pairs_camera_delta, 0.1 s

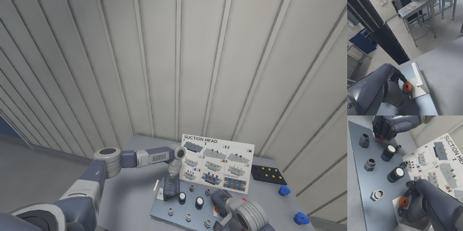R 211 445 550, 15 85 50, -39 -41 82, 17, tips 16 25 124, 14 69 126, 7 45 63, -10 43 56, -22 42 51. L -38 409 603, -14 81 56, 9 -56 83, 17, tips 15 -24 124, 15 -68 126, 7 -45 63, -10 -43 56, -22 -42 51. Base. Camera 766, 0 -84 -54

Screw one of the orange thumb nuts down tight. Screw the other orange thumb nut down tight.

R: position x=+0 y=+0 z=+0 rotation rx=-3.8 ry=-21.2 rz=-12.3 grip=+3 thumb thumb_x=-1 thumb_y=-2 thumb_z=+0 index index_x=+0 index_y=+1 index_z=+0 middle middle_x=+0 middle_y=+0 middle_z=+0 ring ring_x=+0 ring_y=+0 ring_z=+0 little little_x=+0 little_y=+0 little_z=+0 | L: position x=+0 y=+1 z=+0 rotation rx=+3.4 ry=-20.5 rz=-14.1 grip=+3 thumb thumb_x=+0 thumb_y=+2 thumb_z=+0 index index_x=+0 index_y=-2 index_z=+0 middle middle_x=+0 middle_y=+1 middle_z=+0 ring ring_x=+0 ring_y=+0 ring_z=+0 little little_x=+0 little_y=+0 little_z=+0 | base forward=+0 left=+0 turn_left=+0.0
